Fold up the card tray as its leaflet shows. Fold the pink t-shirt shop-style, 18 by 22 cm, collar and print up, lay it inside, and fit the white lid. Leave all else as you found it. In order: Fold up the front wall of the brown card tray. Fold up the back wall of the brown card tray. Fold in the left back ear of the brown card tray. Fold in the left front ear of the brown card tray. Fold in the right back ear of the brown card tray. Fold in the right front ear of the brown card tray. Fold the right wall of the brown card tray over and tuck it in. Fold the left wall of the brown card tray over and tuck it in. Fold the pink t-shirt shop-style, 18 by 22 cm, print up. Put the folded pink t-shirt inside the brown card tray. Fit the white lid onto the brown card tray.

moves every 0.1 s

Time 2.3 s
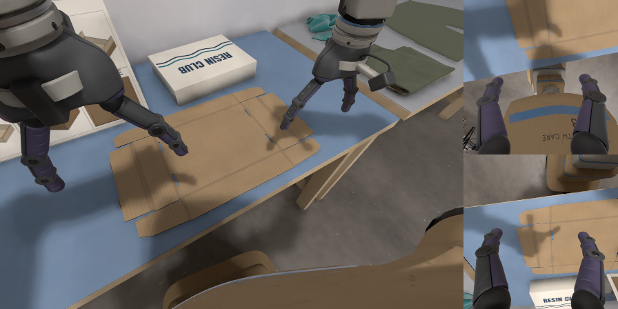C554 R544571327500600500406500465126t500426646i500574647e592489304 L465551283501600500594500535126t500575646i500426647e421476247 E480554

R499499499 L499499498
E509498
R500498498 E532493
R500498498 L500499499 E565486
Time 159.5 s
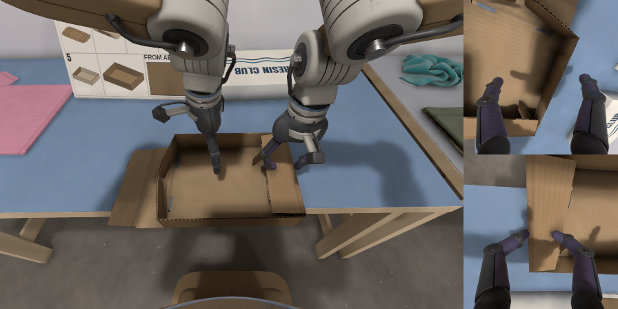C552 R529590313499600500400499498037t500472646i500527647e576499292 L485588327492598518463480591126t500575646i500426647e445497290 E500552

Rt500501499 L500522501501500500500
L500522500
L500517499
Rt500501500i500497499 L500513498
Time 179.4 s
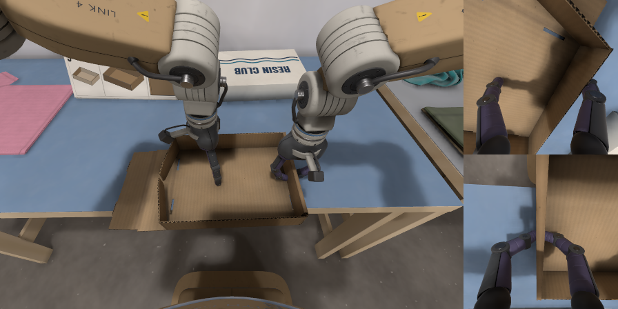C552 R534603313499600500400499498002t500489643i500508643e579508297 L483602327494599511455488588126t500575646i500426647e443508297 E500552

hold
R499499499
R499500499i500469480
R499501498 Lt500499500
hold
R499502499
R499503499 L497505502
R500504498
hold
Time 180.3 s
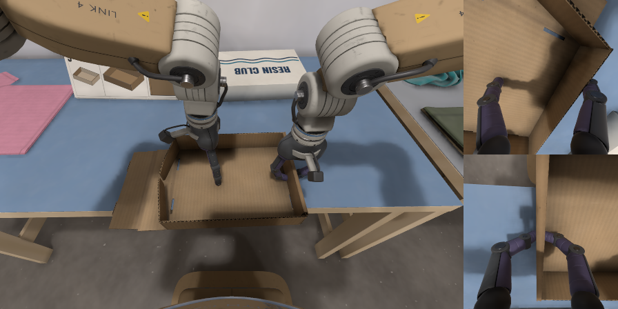C552 R534604313499600500400499498002t500489643i500508643e579508297 L483602327494599511455488588126t500574646i500427647e443508297 E500552

R499505499 Li500530507
R499506499
hold
Rt500523487i500467477
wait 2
Li500530507
hold
Li500529506
hold
L498505502
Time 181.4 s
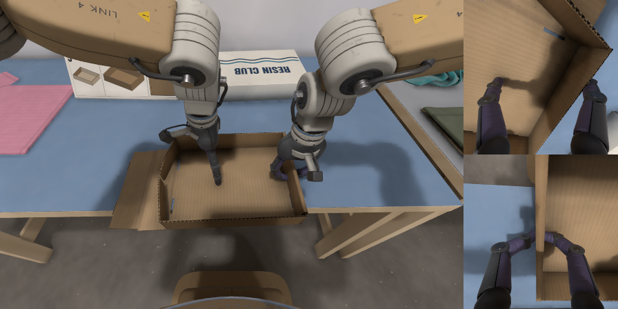C552 R534604314500600500400500498002t500489643i500508642e579508297 L483602327494599511455488588126t500574646i500427647e443508297 E500552

L498499501
L498490501
R500505498 L498479500t500501500i500522504
L500470498t500501500i500492499
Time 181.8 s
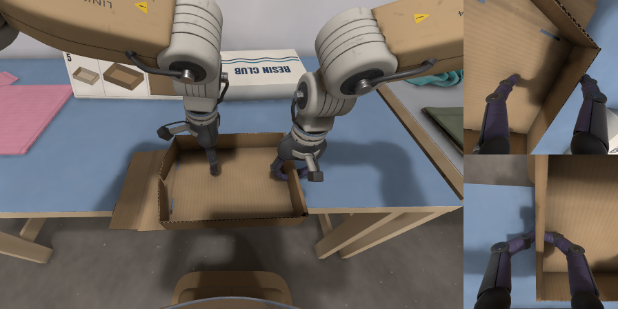C552 R534604313500600500400500498002t500489643i500508642e579508297 L483597327493599513454485588105t500574646i500453653e444505295 E500552

L503467499i500477495
L507472501501500499500i500476494
L515480505502502494500i500485495
L521488508503504489500
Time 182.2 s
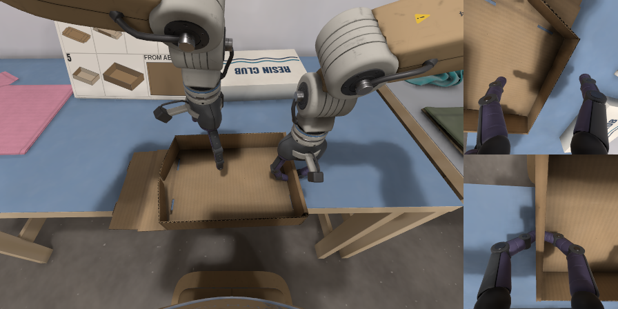C552 R534604313500600500400500498002t500489643i500508642e579508297 L486586328496599516455484588126t500575646i500429648e444499292 E500552

L525493511503504487500i500497499
L528496512503504486500
L530498512503505485500i500499500
L529498512503505485500
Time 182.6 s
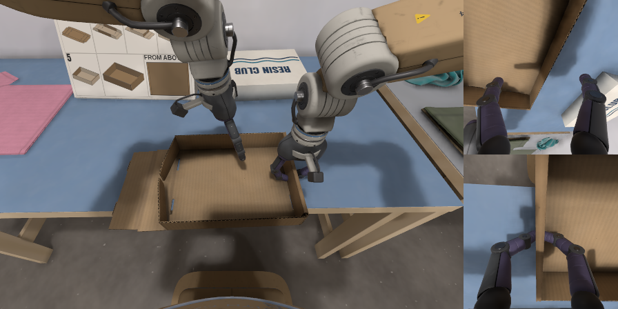C552 R534604313500600500400500498002t500489643i500508642e579508297 L499584334517597519458489590126t500575646i500426647e441502294 E500552

L529499513503505486500
L530499513503505486500
L530500512503504488500e503513505
L529502512504503490500
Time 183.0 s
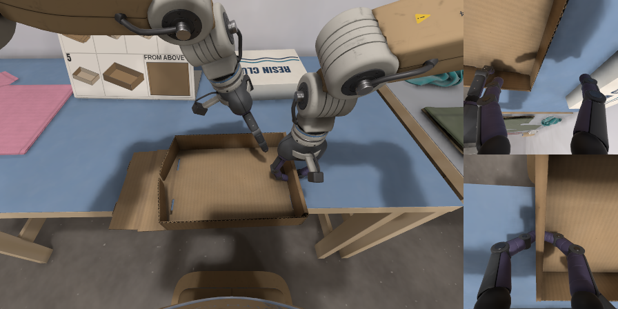C552 R534604313500600500400500498002t500489643i500508642e580508296 L512584340536591521463493592126t500575646i500426647e441507297 E500552

L531504512504503491500
L529505511504503492500
L524504508504503494500
L517502506503502496500
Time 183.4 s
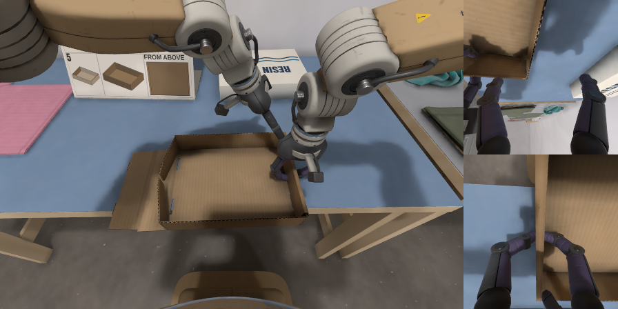C552 R534604313500600500400500498002t500489643i500508642e579508296 L525586345547585524466492594126t500575646i500426647e446514298 E500552

L508501503
L502500500501500499500
hold
hold
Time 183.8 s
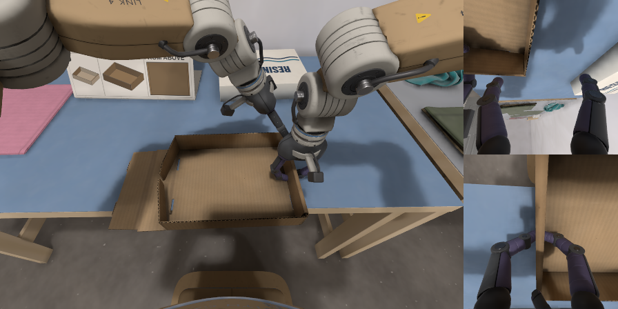C552 R534604313500600500400500498002t500489643i500508642e579508296 L527586346548584525467492594126t500575646i500426647e448515298 E500552

hold
L498500499
L498501499
L498501499
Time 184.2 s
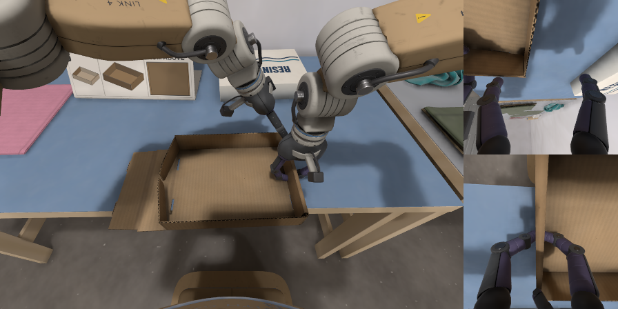C552 R534604313500600500400500498002t500489643i500508642e579508296 L527587346548584525466492594126t500575646i500426647e447515298 E500552

L498501498
L499501498
L499502499
L499502499
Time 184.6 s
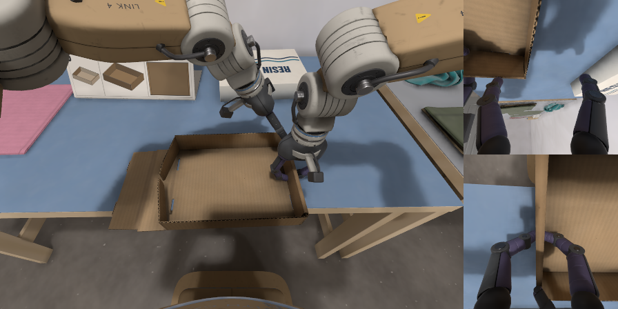C552 R534604313500600500400500498002t500489643i500508642e579508296 L527588346549584525466492594126t500575646i500425647e447516298 E500552

L499503499500500500500
L499504499
L499504499
L499505498
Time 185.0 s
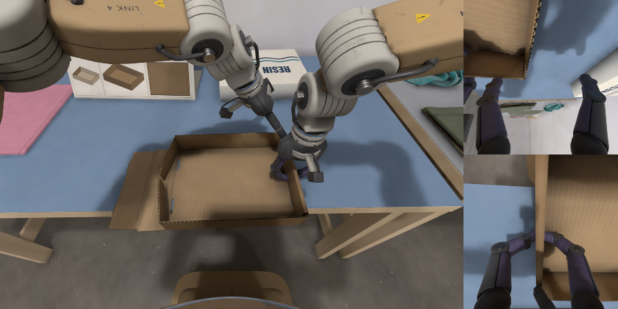C552 R534604313500600500400500498002t500489643i500508642e579508297 L527588346550584524466493594126t500575646i500425646e447516299 E500552

L499506498
L500507498i500502501
L500508498
L500509497i500503501
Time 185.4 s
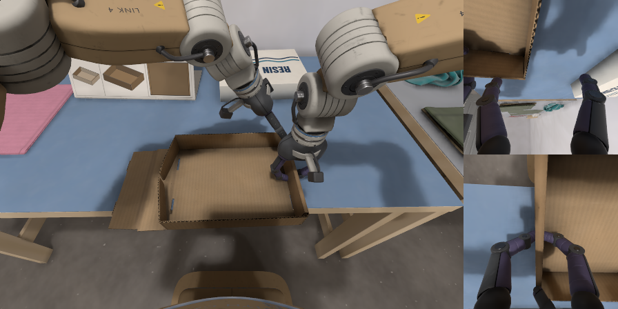C552 R534604313500600500400500498002t500489643i500508642e580508297 L527588346550583523466495594126t500575646i500424646e446517299 E500552

hold
R500499499 L500499499500500500500
Li500503501
L500498500503500501500i500502501
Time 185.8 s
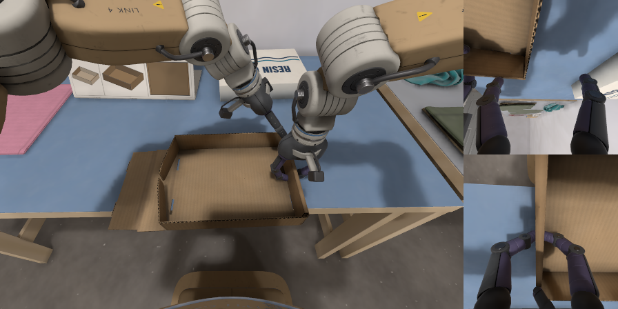C552 R534603313500600500400500498002t500489643i500508642e579508296 L527588346551583521466497594126t500575646i500427647e446517299 E500552

Li500499500
Li500499500
hold
Rt500519490i500472483
Rt500514494i500479489 L498498499
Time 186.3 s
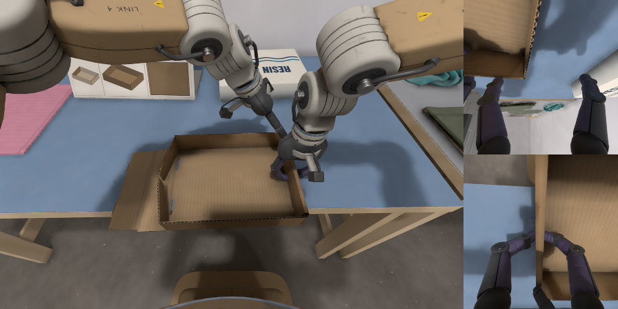C552 R534603313500600500400500498002t500489643i500508643e579508296 L527588346550583523466495594126t500575646i500426647e446517299 E500552

Rt500511496i500483492
Rt500509497i500486494 L498498499
Rt500508497i500488495 L498499499
Rt500507497i500490495 L498500499
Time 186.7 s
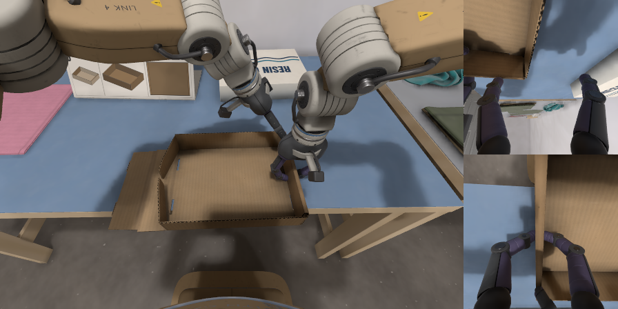C552 R534603313500600500400500498004t500488644i500508643e580508296 L526588346550583523466495594126t500575646i500426647e446517299 E500552

Rt500506498i500491496 L499501498
Ri500492496 L499502498
Rt500505499i500492497 L499503498
Rt500507498i500491497 L499504498
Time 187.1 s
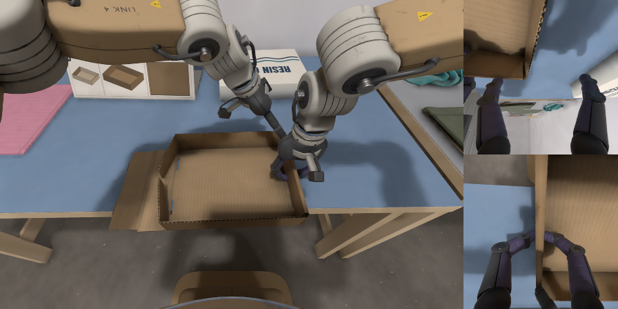C552 R534603313500600500400500498004t500488644i500509643e580508296 L526588346551583522466496594126t500575646i500426647e445517299 E500552

Rt500506498 L499505498
L500506498
L500507498i500501500
L500508497
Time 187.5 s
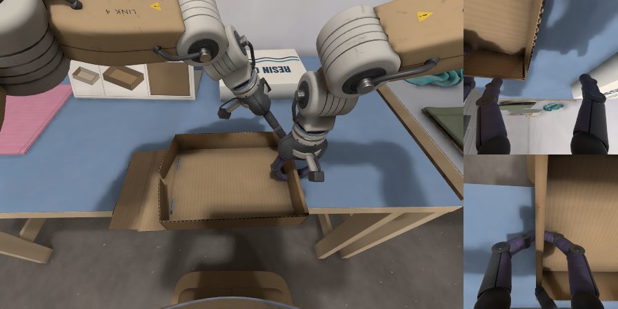C552 R534603313500600500400500498004t500488644i500509644e580508296 L526589347552583521465497594126t500575646i500425646e445518299 E500552

L500508497
L500509497i500502501
L500510497
L500511497i500503502
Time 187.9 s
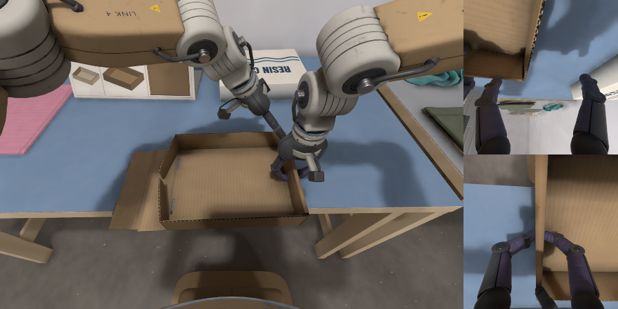C552 R534603313500600500400500498004t500488644i500509644e580508296 L526589347552583520465499594126t500575646i500424645e445519300 E500552

R500499499 L500499499500500500500
Li500504502
Li500503501
Li500500499
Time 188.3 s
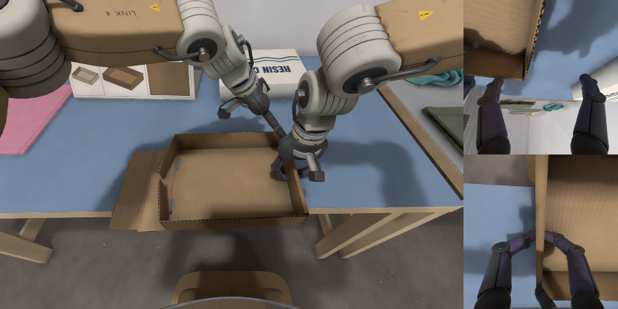C552 R534603313500600500400500498004t500488644i500509644e580507296 L526589347553583520465500594126t500575646i500427647e445519299 E500552

hold
hold
L499492498i500500501
Rt500503499i500496498 L498485498
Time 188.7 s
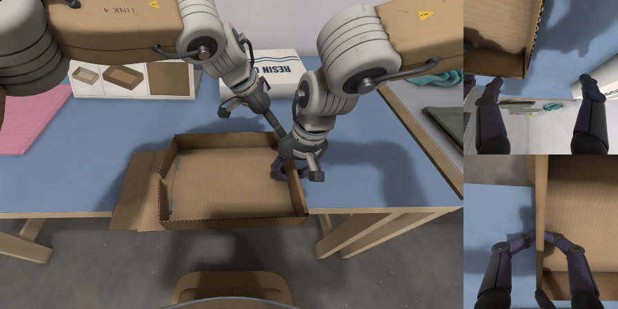C552 R534603313500600500400500498005t500488644i500509644e580507296 L526587347552583520465499594126t500575646i500426646e445518299 E500552

Rt500499500i500501500 L493480496500499500500
L487480493498497501500
R499499499t500497500i500502500 L480485489496495501500
R499498499t500499500i500501500 L475489486494493501500
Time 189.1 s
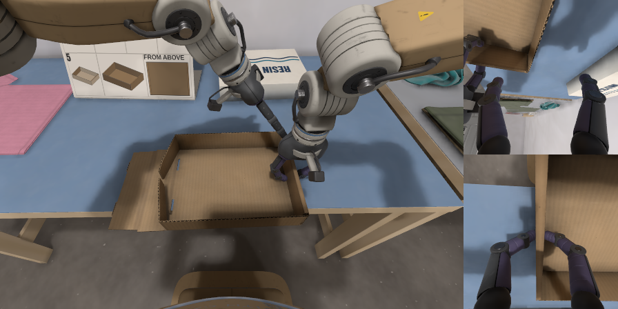C552 R534603313500600500400500498009t500485644i500512644e580508296 L519581343550584520460502592126t500575646i500426647e439512299 E500552

R499496499t500495500i500505500 L472492485493492501500
R499493499t500493501i500508501 L470493485493492502500
R500490499t500490501i500513501 L471493485493493502500
R500487499t500493501i500509501 L470493484493492502500
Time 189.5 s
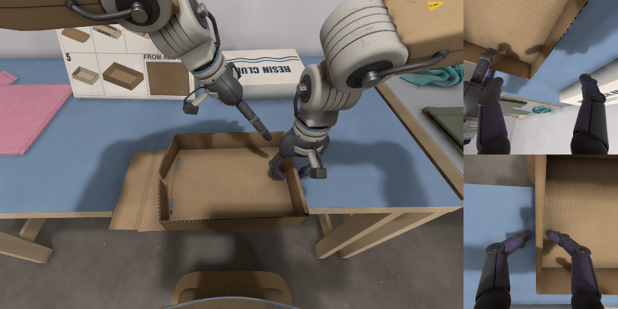C552 R534600313500600500400500498028t500477645i500521645e580506295 L507578337546587518449510585126t500575646i500426647e428509298 E500552

R500487499t500492501i500510501 L471494484493492501500e477494496
R500486499t500493501i500508501 L470494484492492501500e477494495
R500486499t500493501i500508501 L470494485493493502500e479494494
R500486499t500495500i500506500 L471494485493493502500
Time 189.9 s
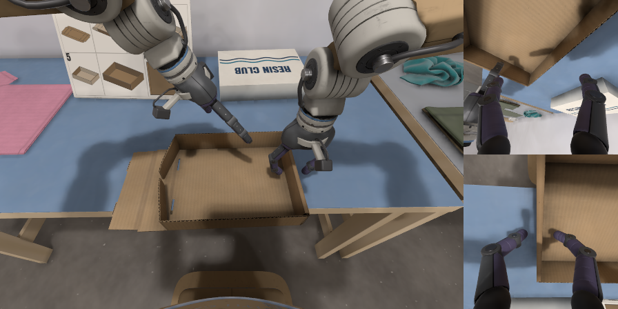C552 R534594313500600500400500498046t500468646i500531646e581503294 L494575331543589514439517577126t500575646i500426647e417506296 E500552

R500487499t500495500i500505500 L472494485493493502500
R500487499t500495500i500505500 L472495485493493501500
R499486499t500496500i500505500 L471497484493492501500
R499487499500499500500t500495500i500506500 L471500484494492501500
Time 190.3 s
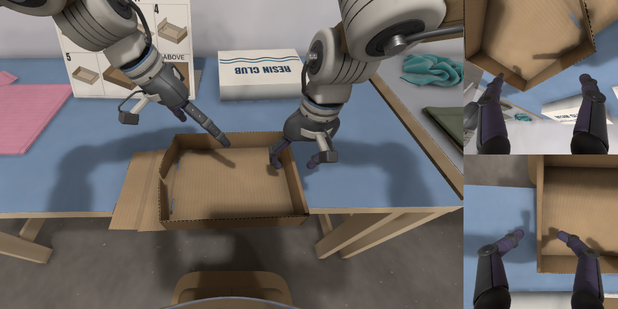C552 R534589313500600500400500498057t500463646i500536646e581500292 L482574325540591510430523568126t500575646i500426647e406505292 E500552

R497489499500496500500t500496500 L471502484495491501500
R495492499500493500500t500495500i500505500 L472503484495491500500
R492496499500488501500t500496500i500504500 L471504484495492500500
R490498500501485501500t500495500i500506500 L471504484494492500500
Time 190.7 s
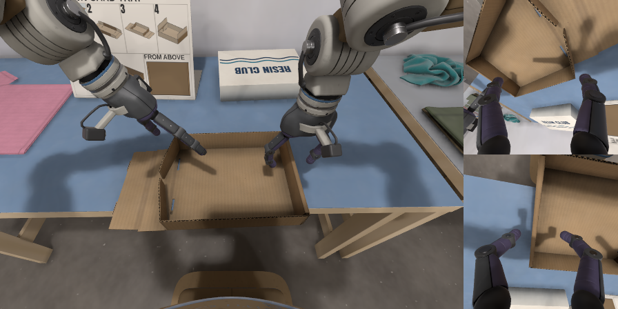C552 R531586313499600500401499485068t500457646i500542646e580498291 L469576318539592509422527556126t500575646i500426647e395507288 E500552

R490499500501484501500t500496500 L472504484494491500500e477503486
R490499500501484501500t500495500i500505500 L472504484495491500500
R490499500501484501500i500504500 L472503484495492500500
R489499500501484501500t500495500i500506500 L472504484495492500500
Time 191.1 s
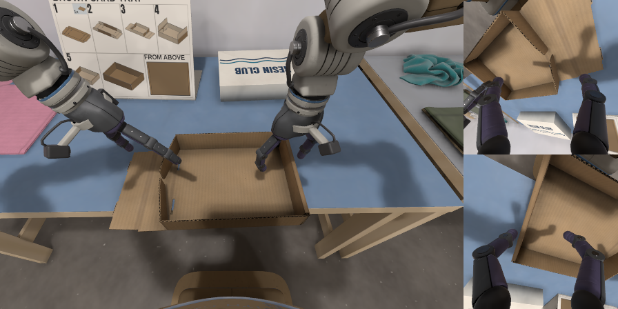C552 R527587314497600501408498461079t500452646i500548646e576498291 L456578312539592508416532543126t500575646i500426647e383510281 E500552

R489498500501484501500i500504500e491497499 L473504484495492501500
R490498500500484501500t500495500i500505500e491497499 L473504484495491501500
R490499500500484502500e492499500 L473503484495491500500
R490499500501484502500t500496500i500504500 L472503484495492500500
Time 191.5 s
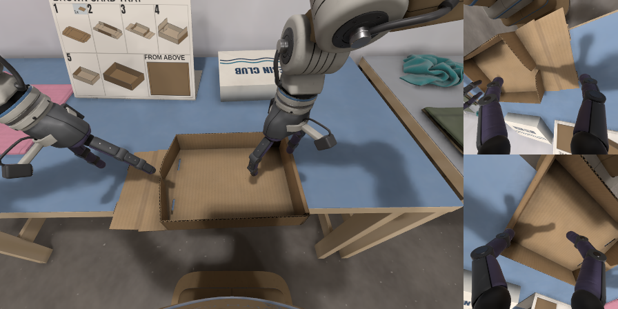C552 R522587314495600500420496440090t500446646i500553647e572497291 L444581305538592506411535529126t500575646i500426647e374514272 E500552

R490498499501485501500t500496500i500504500 L472504484495492500500
R491498500501485501500t500496500i500504500 L472504485494492501500
R490499500501484502500t500496500i500505500 L472504484494491501500
R490500500501484502500t500496500i500504500 L473504484495491500500
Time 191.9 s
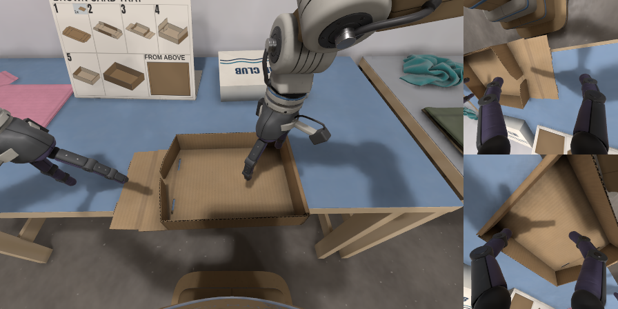C552 R517586315494600500437496423100t500441646i500558647e569496291 L431583298537593504408536514126t500575646i500426647e366519262 E500552

R491502500501485501500t500496500i500505500 L473503484495491500500
R491504499501485500500t500496500i500504500 L473504485495492500500
R493506499501487500500t500496500i500505500 L476507486496493501500
R494508500501488501500t500496500i500504500 L479511486496493501500
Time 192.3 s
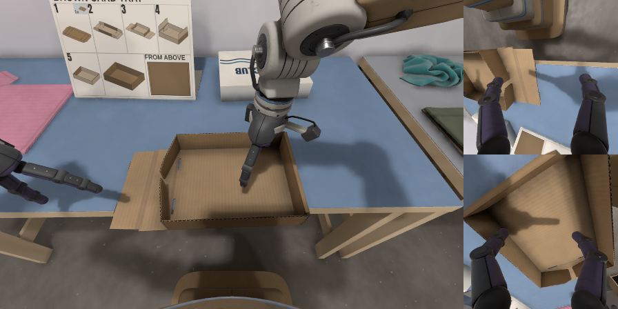C552 R513589315493600500455497411111t500436646i500563647e565497291 L420586292537593502407537501126t500575646i500426647e361525251 E500552

R493509500501488501500t500496500i500505500 L483517487
R493510499501488500500t500496500i500504500 L487523489
R494511499501488500500t500496500i500504500 L491526491
R495511499501488500500t500496500i500504500 L493528492
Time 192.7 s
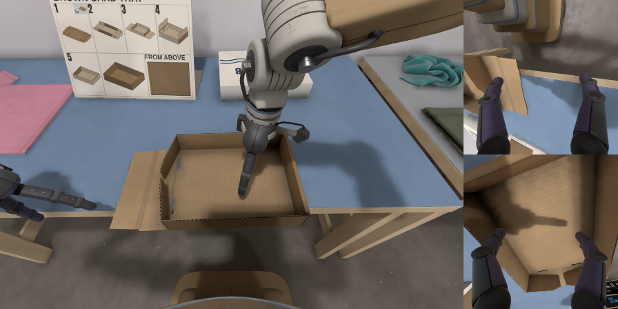C552 R510594315493600500472498404122t500430646i500569647e562500293 L414597288537593501407537498126t500575646i500426647e358531244 E500552

R496514499501492500500t500496500i500504500 L496529493500499500500
R497518499501496501500t500496500i500504500 L498529494
R499516499 L500524496
R501512499 L501516498
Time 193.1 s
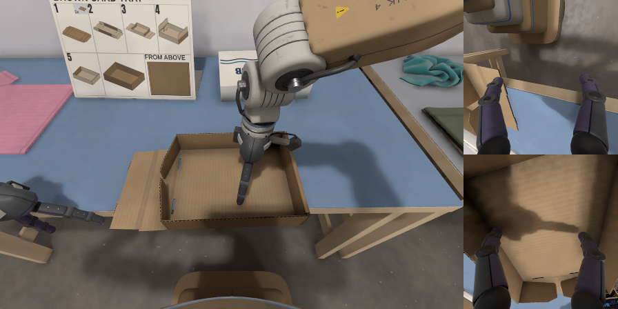C552 R509601315493600500478498403126t500425646i500574647e559504295 L413609286537593501407537497126t500575646i500426647e358535242 E500552

R502506499500500500500 L502507499
Re496500499
hold
hold
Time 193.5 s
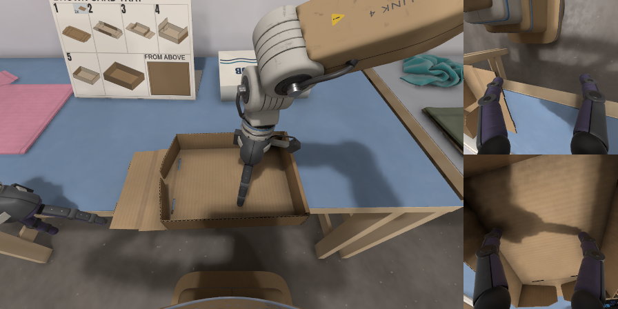C552 R509602315493600500478498403126t500425646i500574647e559504295 L413610286537593502407537497126t500575646i500426647e358536242 E500552

hold
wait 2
R502498499 L502498500
hold
L502499499
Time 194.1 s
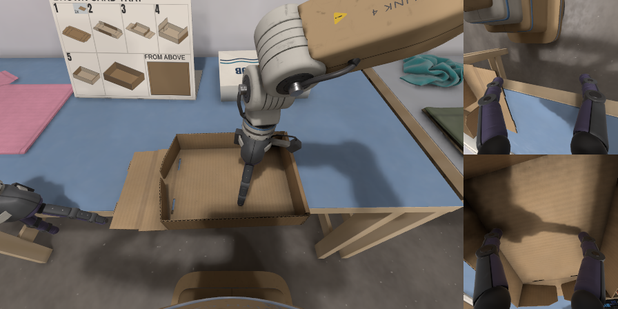C552 R509602315493600500478498403126t500425646i500574647e559504295 L414610287537593502407537497126t500575646i500426647e358535243 E500552

R501499499
hold
R501501499
R501503499
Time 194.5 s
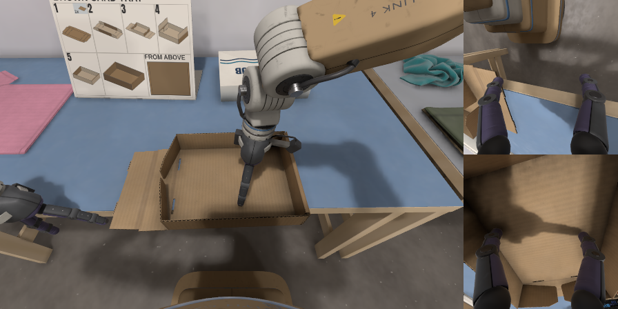C552 R509603315493600500478498403126t500425646i500574647e559504295 L414610287537593502407537497126t500575646i500426647e358535243 E500552

R501505499
R500506499
R500506499
R501506499t500501500
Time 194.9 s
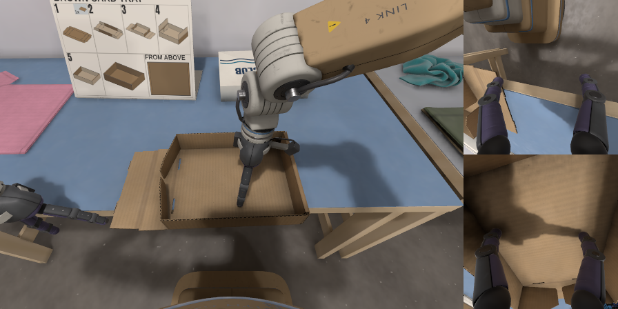C552 R509604316493600501477500403126t500424646i500574646e558505296 L414610287537593502407537497126t500575646i500426647e358535243 E500552

R501506499
L501498500
Rt500502501
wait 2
L501501500
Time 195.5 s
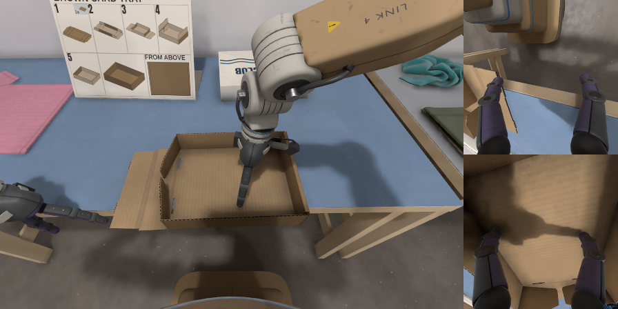C552 R509604316493600501477500403126t500425646i500575646e558505296 L414610287537593502407537497126t500575646i500426647e358535243 E500552

Rt500503501i500498501 L501504500
L501507499500500499500
L501510499
Rt500503502 L502509499
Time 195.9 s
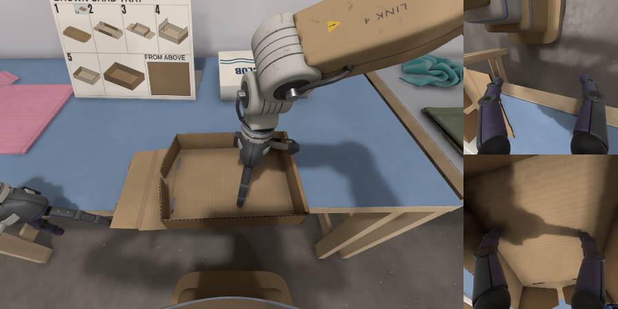C552 R509604316493600501477500403126t500425645i500575646e558505296 L414614287538592501408538497126t500575646i500426647e358536244 E500552

Ri500497501 L504508499500500499500
L508504500
L510500500
L510494500
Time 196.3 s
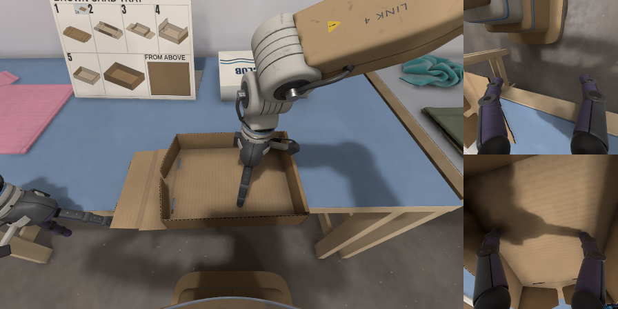C552 R509604316493600502477500403126t500425646i500575646e558505296 L417616287539592501408539497126t500575646i500427647e358536246 E500552

Ri500497502 L507490500
Ri500496502 L506488499i500498499
Rt500504501 L505487499i500497498
L505487500i500496498e501494501
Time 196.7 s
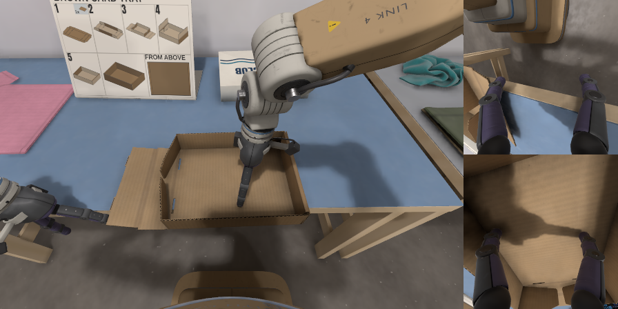C552 R509604316493600501477500403126t500425646i500575646e558505296 L419612287539592501408539497126t500575646i500430648e358535246 E500552

L506487500i500495497e501493503
L507487500499500501500i500494497
L507487500498500502500i500493497
Ri500495502 L508487501498500503500i500492497
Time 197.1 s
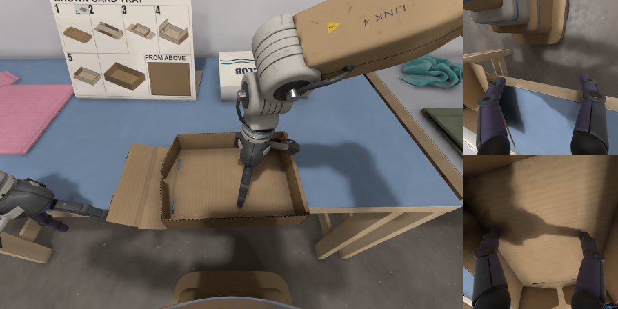C552 R509604316493600501477500403126t500425645i500575646e559506296 L421607287538593500407538496126t500575646i500430648e359533249 E500552

L508487501498501504500i500491497
Rt500505502 L508487501497501504500i500491496
L508488501497500504500
L508489502498500504500i500493497
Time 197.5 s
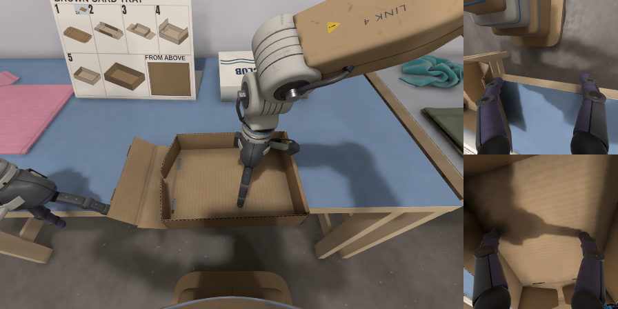C552 R509604316493600501477500403126t500425645i500575646e558506296 L423602288533594497406533496126t500575646i500426646e361529254 E500552

L507489504498500504500
Ri500494502 L508488505498500503500
Rt500506503 L508488506498500503500i500496498
L508489506499500503500
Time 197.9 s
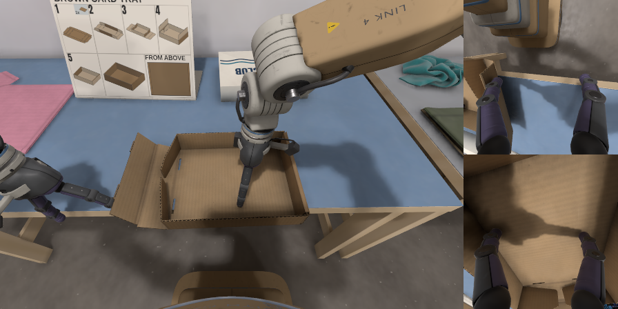C552 R509604316493600501477500403126t500425646i500575646e558506296 L426598290529596494404529496126t500575646i500425646e364525261 E500552

L507489506499500503500i500496498e509488513
L506490505499500502500e509488510
L505493503499500501500
Rt500506502i500493502 L504495502
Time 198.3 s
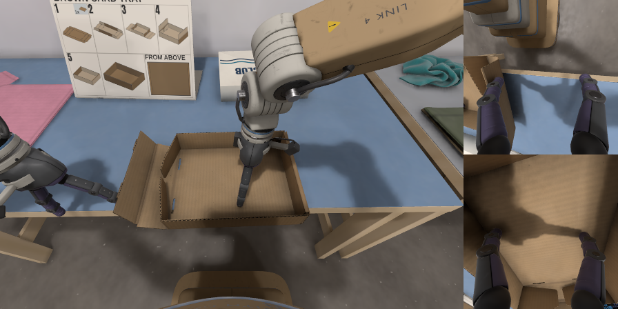C552 R509604316493600502477500403126t500425646i500575646e558505296 L427595292526596492403526496126t500575646i500427647e367520265 E500552

hold
L502498501500500500500
Ri500493503
Rt500507502
L502498500i500492497
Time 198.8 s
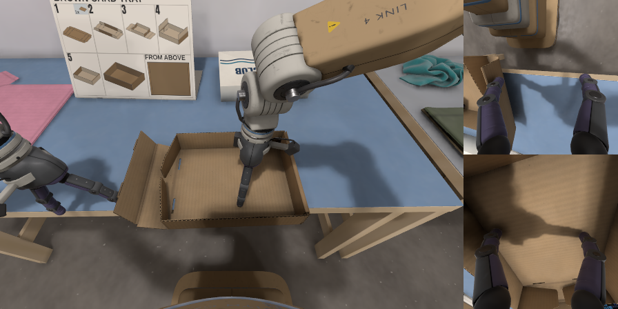C552 R509604316493600502477500403126t500425646i500575646e558505296 L428595292526596492403525496126t500575646i500427647e368520266 E500552

Ri500492503 L503498501
L505498502500499500500i500492496
L508498504
Rt500507503 L509498505500499501500i500491496
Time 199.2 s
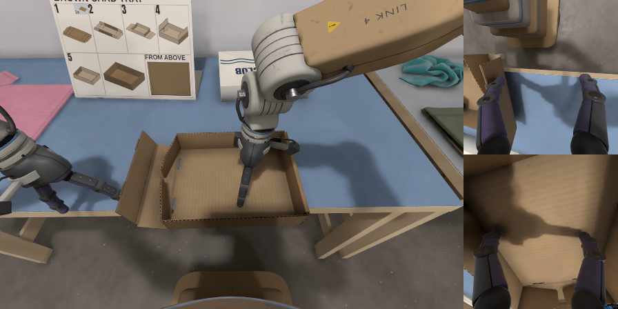C552 R509604316493600501477500403126t500425645i500575646e558505296 L429595293525596492403525496126t500575646i500429647e369519267 E500552

Ri500491504 L510498506i500489495
L510498506
Rt500508503 L509497506500499501500i500488495
L509496506
